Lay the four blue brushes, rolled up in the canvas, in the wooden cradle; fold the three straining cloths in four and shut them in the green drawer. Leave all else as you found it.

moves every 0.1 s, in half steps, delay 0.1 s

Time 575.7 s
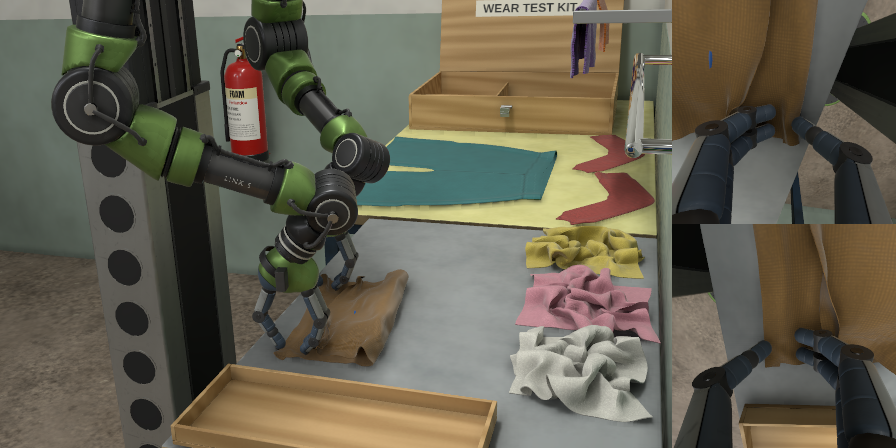C520 R477646532500600500598500479023t500479646i512519647m488519647e420549519 L490647590500600500402500521016t500517644i512483645m488484645e470549651

Rt500506500i500494500m500494500 L503504501t500482492i500514495m500514495
R504504499t500506500i500494500m500495500 L504502501t500486494i500512496m500512496
R504504499500500500500t500506500i500495500m500495500 Li500509497m500509497
Rt500506500i500495500m500495500 L504502499
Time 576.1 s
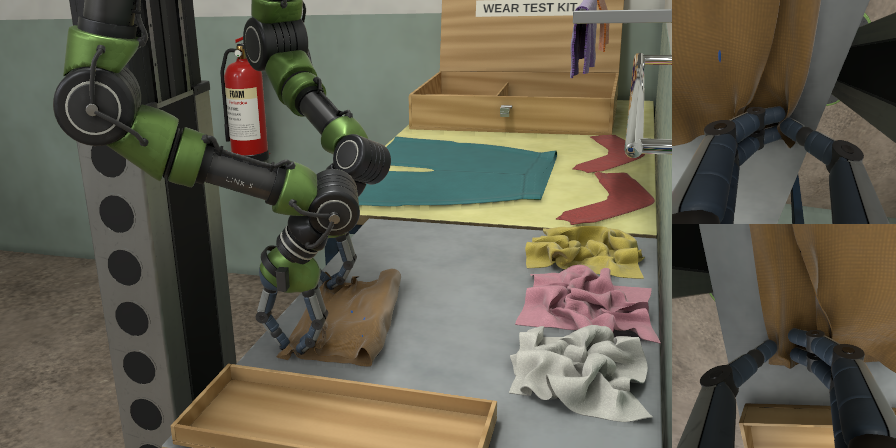C520 R477646532499600500598501478011t500484646i512512647m488513647e420549520 L490647590500600500402500521000t500505640i512493643m488492643e470549651

R504504499t500506500i500495500m500495500 L504504499t500491496i500509497m500509497
Rt500506500i500495500m500495500 L504506499t500490496m500510497
R504504499t500506500i500495500m500495500 L504506499
R506504498t500506500i500495500m500495500 L504506499
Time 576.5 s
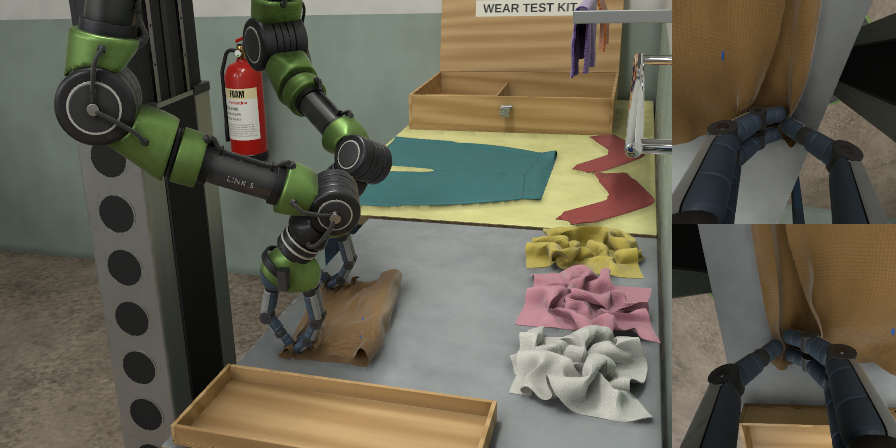C520 R478646532499600500598501479000t500491646i512507647m488508647e421549520 L491647590500600500402500521000t500506640i512494643m488494643e470549650

Rt500506500i500494500m500495500 L504506499t500489495i500509496m500510496
Rt500502499i500494499m500494499
Rt500509496i500493497m500494497 L504504499
R504504499t500518491i500487493m500487494
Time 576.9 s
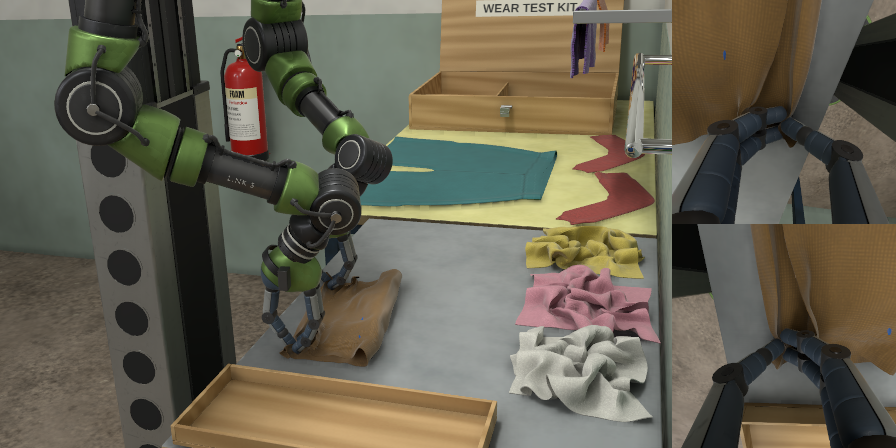C520 R478646532499600500598501479000t500491647i512505648m488504648e421549520 L491647590500600500402500521000t500506641i512494643m488494643e470549650

Rt500525486i500482490m500482490
Rt500525486i500481490
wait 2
R502500499 L502500499t500488495
R505496496499500498500 L504494499
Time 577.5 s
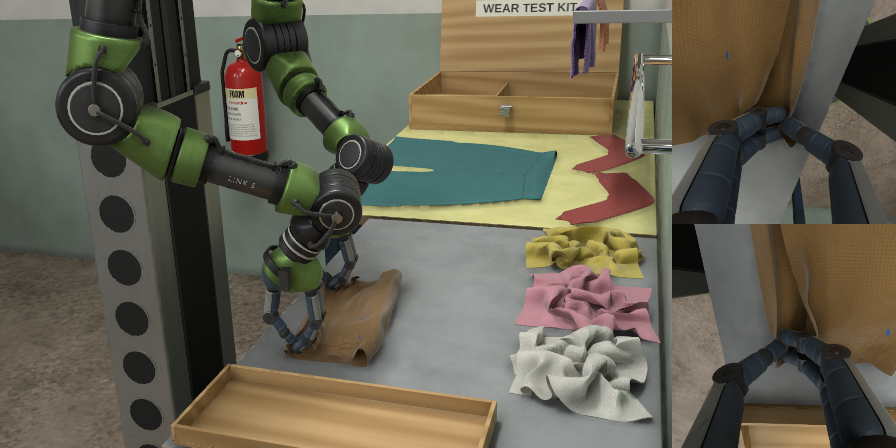C520 R478646532500600500598500479000t500494646i512504647m488504647e421549520 L491647589500600500402500521000t500506641i512494643m488494643e470549650

R507488495 L506488500501502497500
R509484495499502496500 L508480499t500488494i500510496m500511495
R509480497497502497500 L510476499501502496500i500511496m500512495
R509478497496502495500 L511474496499502496500
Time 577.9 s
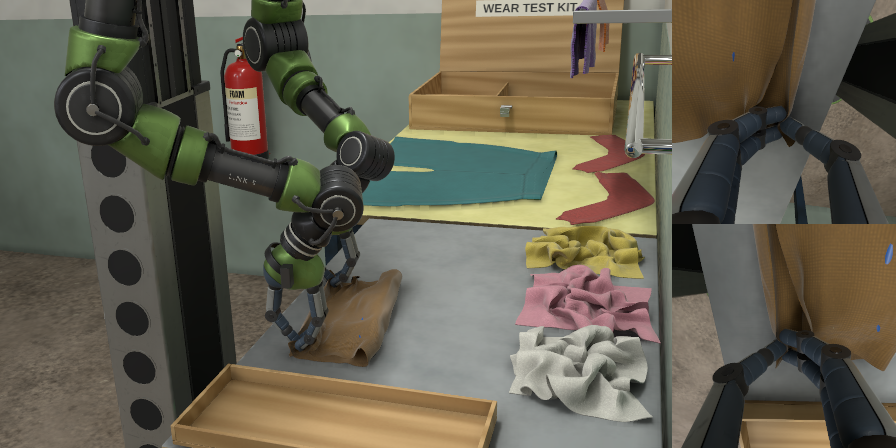C520 R480644531501600500598499478000t500494646i512504647m488504647e420549520 L492645589501600500402501522000t500505641i512494644m488493644e470549650

R511478496 L511476496499502496500
R511478496499502496500 L513478495499502496500t500487494i500511495m500512495
R515480495499502496500 L516478497t500487493
R515480495498500494500 L518480496499502496500
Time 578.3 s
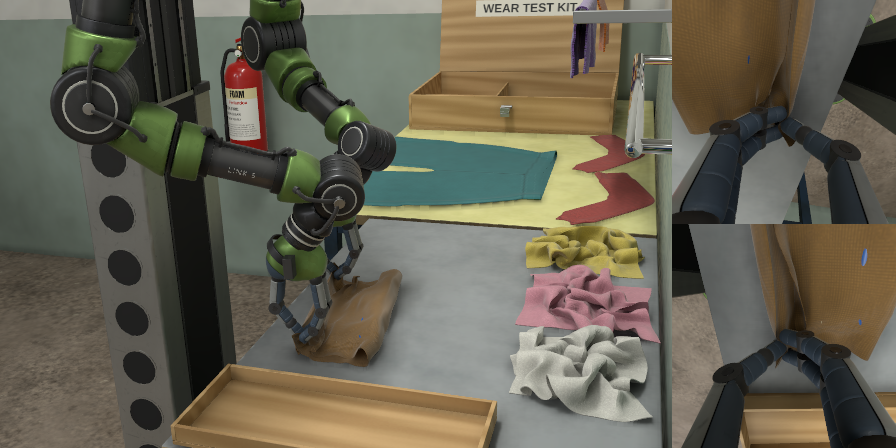C520 R482641531503600498597497477000t500494646i512504647m488504647e419549520 L494641588503600500403503523000t500505642i512494644m488493645e469549651

R517482494498500494500 L518480496m500513494
R517482494498500494500 L520482495499502496500
R518482496 L519482493499500496500
R520482495499502496500 L521482493499500496500
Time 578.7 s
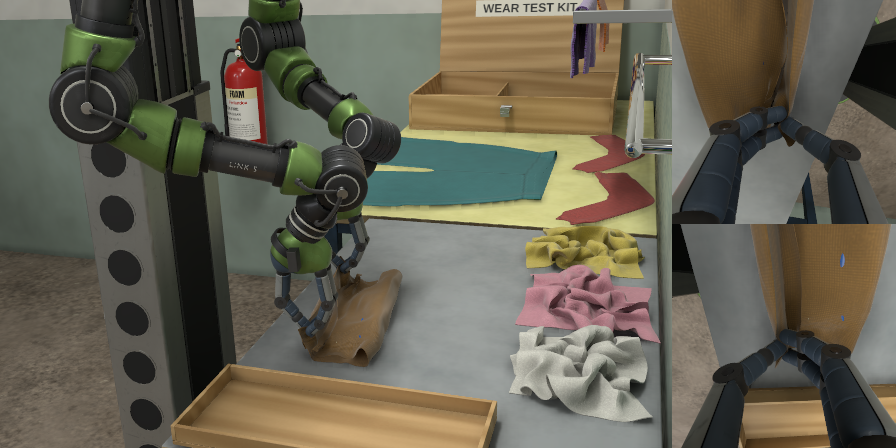C520 R484638530506600498597494477000t500494646i512504647m488504647e419549520 L497638588505600499403505523000t500505642i512494644m488493645e468549651

R520482495499502496500 L521482493499500496500
R519484493498500494500 L521482495
R520484495498500494500 L521484495501500496500
R520484495498500494500 L521484495501500496500
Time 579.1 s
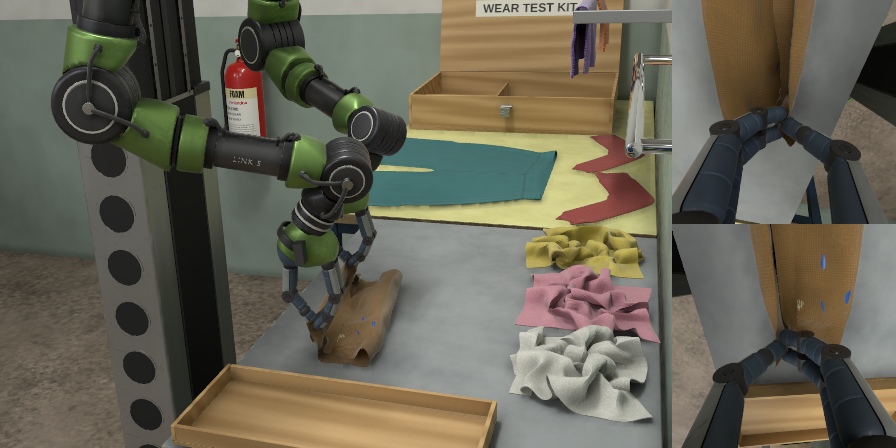C520 R487635529508600497597492477000t500494646i512504647m488504647e419549521 L501635587506600498403507523000t500505642i512494644m488493645e468549650

R520482495 L521484493499502496500
R519482493498500494500 L521482493499502496500
R519482493 L521482495499502496500
R520482495498500494500 L521482495
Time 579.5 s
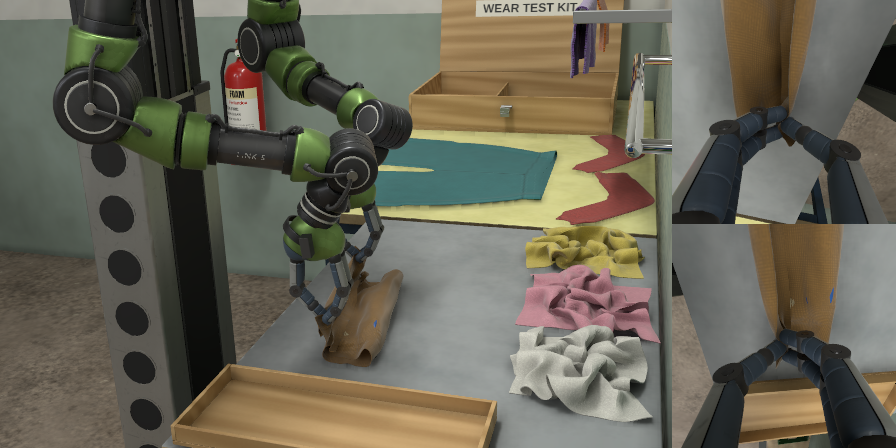C520 R491633528511599496597489477000t500494646i512504647m488504647e420549521 L504633586508600498403509524000t500505642i512494644m488493645e468549649

R520484495 L520482495499500496500
R520484495498502494500 L519484493499500496500
R518484496 L518484496
R515484495 L518486496
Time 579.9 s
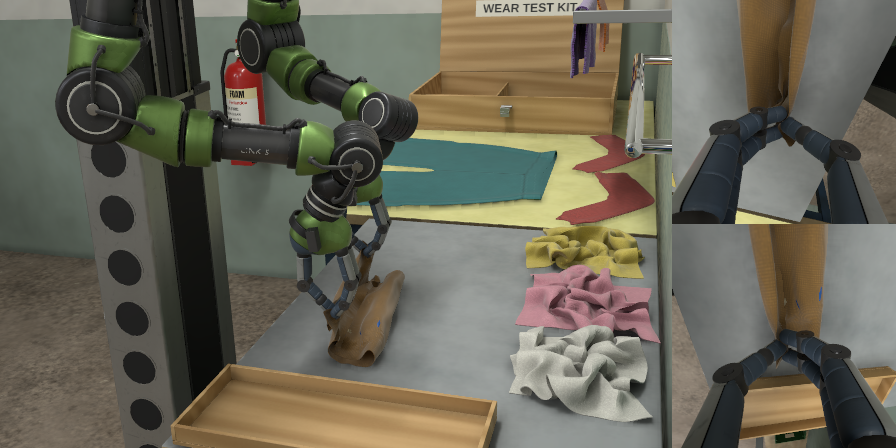C520 R494630527513599495596486476000t500494646i512504647m488504647e421549521 L507630585510599497404511524000t500505642i512494644m488493645e468550648

R511488496499500496500 L514488497499500498500
R509492497 L509492497
L506494498
hold
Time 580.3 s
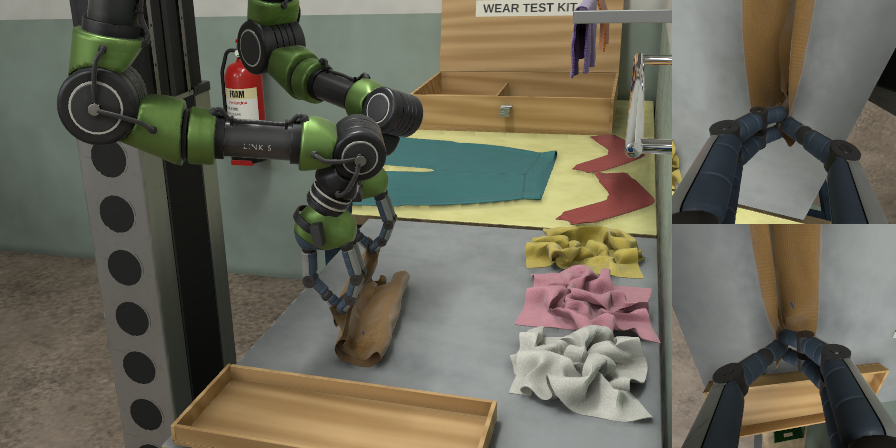C520 R496628527515599494596484476000t500494646i512504647m488504647e421549521 L510628584511599497404511524000t500505642i512494644m488493645e468550646

R500498500
hold
hold
hold
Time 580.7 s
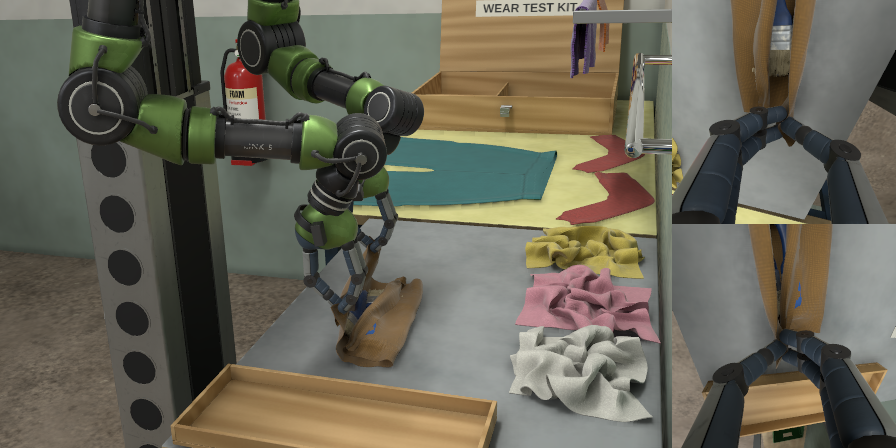C520 R496628527515599494596484476000t500494646i512504647m488504647e421549521 L510628584511599497404512524000t500505642i512494644m488493645e468550646

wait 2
R498500501 L498500501
R494502502501500502500 L492504503
R489506504 L487508505
R481512507502500506500 L479512507501500502500
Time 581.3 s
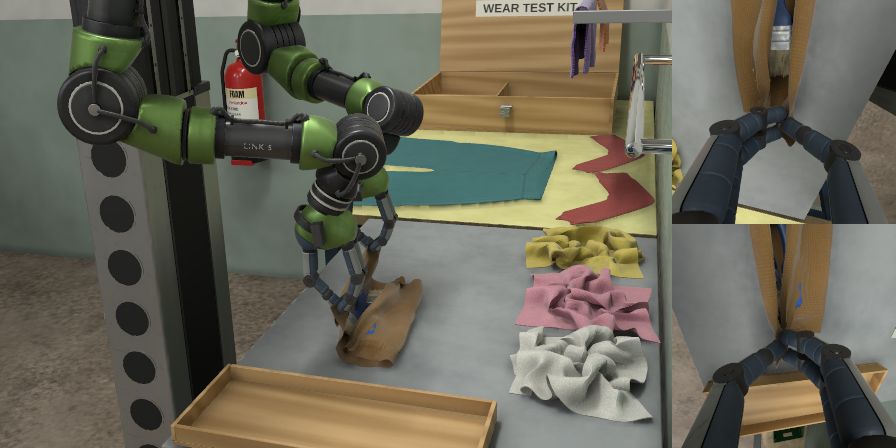C520 R496628527515599495596485476000t500494646i512504647m488504647e421549521 L510628584511599497404512524000t500505642i512494644m488493645e468550646

R474516509502500506500 L474514509501500504500
R470518511503500508500 L468516511502500506500
R468518511503500508500 L466518512
R467518509503500508500 L466518512502500506500
